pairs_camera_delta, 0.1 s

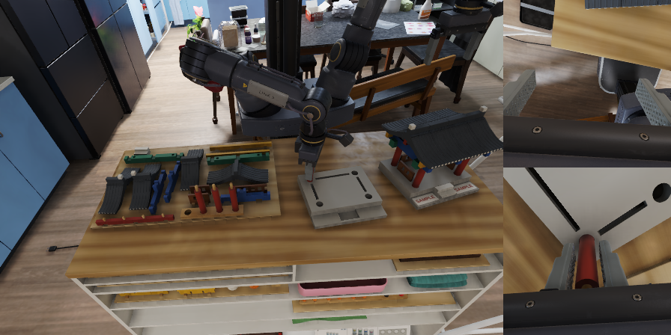R 173 14 831, 9 73 67, -38 65 -66, 26. L 564 -316 811, 8 73 68, -99 15 -5, 110. Base. Camera 650, -8 -73 -68

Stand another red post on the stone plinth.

R: position x=-1 y=-8 z=-7 rotation rx=+0.0 ry=+0.1 rz=+0.0 | L: position x=+0 y=+0 z=+0 | base forward=+0 left=+0 turn_left=+0.0
